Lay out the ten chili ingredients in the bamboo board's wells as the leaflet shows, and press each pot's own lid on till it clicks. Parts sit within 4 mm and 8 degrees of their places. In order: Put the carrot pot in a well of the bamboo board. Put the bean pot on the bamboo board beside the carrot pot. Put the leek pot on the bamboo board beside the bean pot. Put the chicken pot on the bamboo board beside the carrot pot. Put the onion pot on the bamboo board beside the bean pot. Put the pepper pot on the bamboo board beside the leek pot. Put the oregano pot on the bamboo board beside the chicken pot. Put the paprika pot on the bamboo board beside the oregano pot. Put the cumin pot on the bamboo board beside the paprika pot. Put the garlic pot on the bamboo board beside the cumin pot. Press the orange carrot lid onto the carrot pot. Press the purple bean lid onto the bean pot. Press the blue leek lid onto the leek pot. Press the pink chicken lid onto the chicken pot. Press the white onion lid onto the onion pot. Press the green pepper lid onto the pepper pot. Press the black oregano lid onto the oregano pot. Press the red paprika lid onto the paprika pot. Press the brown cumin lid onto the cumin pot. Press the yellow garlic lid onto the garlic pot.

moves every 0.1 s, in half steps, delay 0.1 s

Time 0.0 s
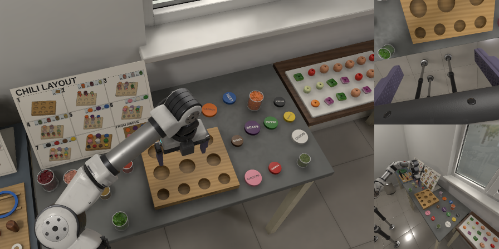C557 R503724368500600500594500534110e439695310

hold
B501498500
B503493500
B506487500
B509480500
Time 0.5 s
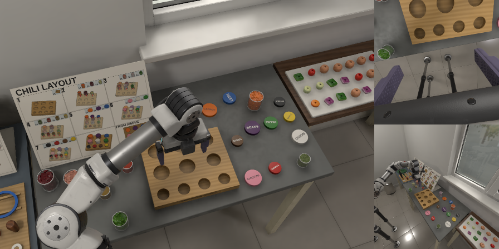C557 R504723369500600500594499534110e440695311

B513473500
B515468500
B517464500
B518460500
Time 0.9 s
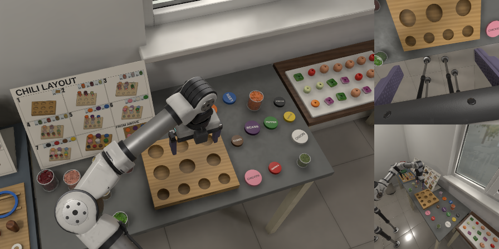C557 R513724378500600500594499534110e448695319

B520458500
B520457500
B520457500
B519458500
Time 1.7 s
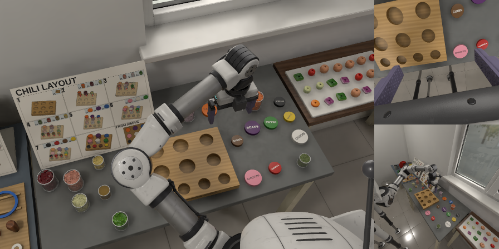C557 R539724403500600500594500534110e474695345

B509480500
B506487500
B503494500
hold
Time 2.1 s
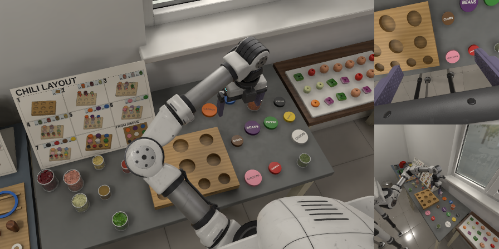C557 R545724409500600500594500534110e480695351

hold
hold
hold
R508510512500498500500
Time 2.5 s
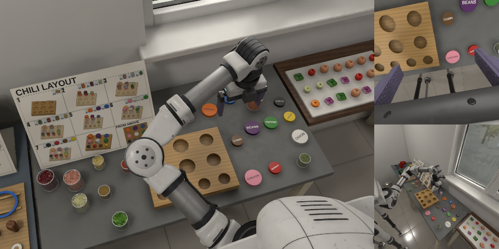C557 R544724409500600500594500534110e481695352

R515522526500496500460
R527542548500492500460
R535556565500490500460
R542564576502490501463
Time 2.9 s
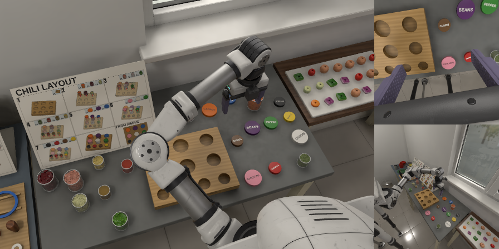C557 R548729416500600500593500538093e483696356

R543566577502488501500
R543566577500488500500
R543568577500488500500
R543568579503490499500
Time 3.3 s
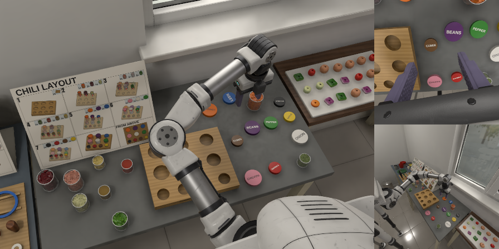C557 R557743431500600500589500545063e493701367

R543568579503490499500
R542570576502490501500
R542572574502488501500
R539572573502490501500
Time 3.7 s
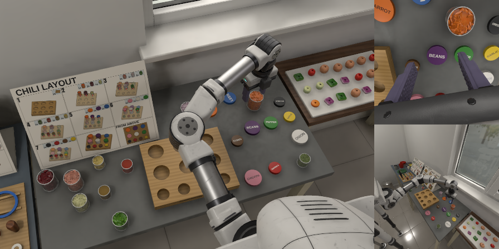C557 R566757447500600500586500552063e505708378

R536570568503490499500
R527558548
R517542531503496499500
R506522516
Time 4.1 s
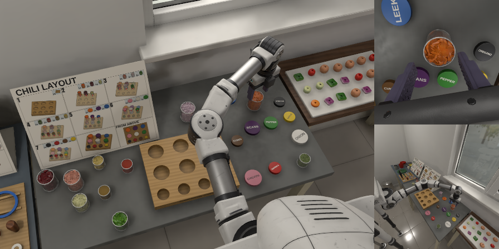C557 R572770459500600500583500556063e519716385

hold
hold
hold
hold
R498512499
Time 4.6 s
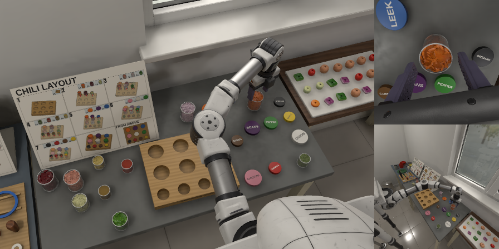C557 R573772460500600501582499557063e520718386

R498526499
R498534499
R500532500
R500524500
